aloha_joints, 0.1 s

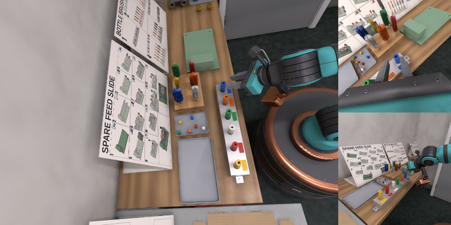R joints 17 -26 134 -39 34 -125, 479 -208 116, 52 -52 -67, -72 -69 -2, 29. Camera 709 144 731, 3 -46 -89, -94 29 -18
[0.294, -0.454, 2.340, -0.673, 0.597, -2.178, 0.27]

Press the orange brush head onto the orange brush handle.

[0.361, -0.344, 2.179, -0.330, 0.788, -2.441, 0.27]
